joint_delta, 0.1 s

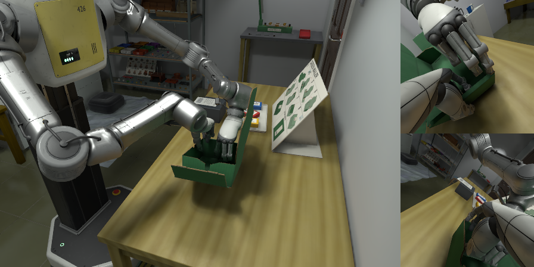R joints 49 25 -65 100 70 -52 -24, 525 104 839, 1 13 -99, -10 99 13, 47, tips 15 27 133, 26 100 134, 6 79 134, -11 45 62. L joints 39 42 -51 93 81 -62 -44, 591 154 784, -2 3 -100, -5 100 3, 18, tips 16 -36 134, 30 -71 136, 1 -70 136, -16 -68 128. Torso joints 768. Base. Camera 875 -633 1403, -37 76 -54, 90 44 0

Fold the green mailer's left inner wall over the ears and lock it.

R506495485490483484512495t499497500i499481501m500501501r500500502 L501497497495496500499501t500500500i500497501m500500500r500499500 T499 B500500500
